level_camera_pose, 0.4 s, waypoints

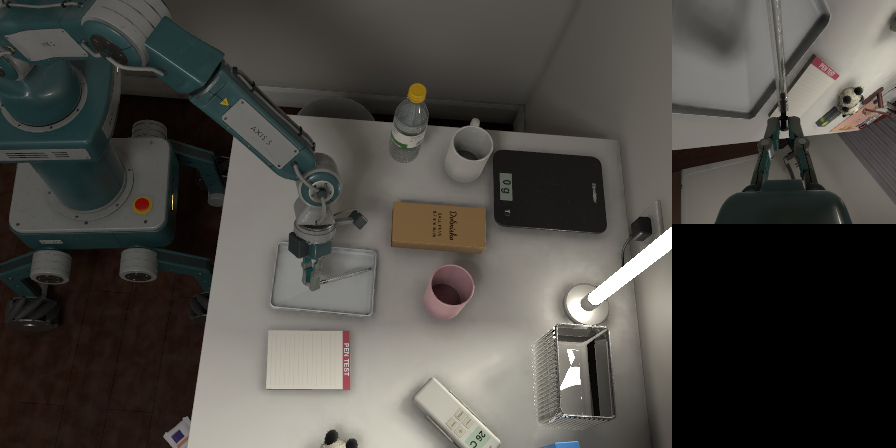R -10 1148 384, -5 82 -57, 60 -43 -68, 9. Base. Camera 1239, 3 92 39, 100 -3 0
R498787346495582443560457432009 B500500500

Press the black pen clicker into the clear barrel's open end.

R506779346500563423584457466000
